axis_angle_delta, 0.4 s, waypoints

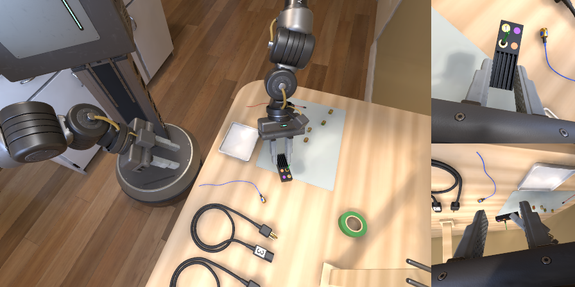R 452 206 147, 15 66 -74, -97 23 0, 40. L 512 485 69, 58 -9 -81, -15 -99 0, 27. Camera 734 273 636, -50 8 -86, 28 96 -8

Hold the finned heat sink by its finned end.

right position: 0.0 0.0 0.0
left position: 1.1 4.4 -0.1; rotation: 0.00 0.01 1.00 26.3; gripper: 0.0
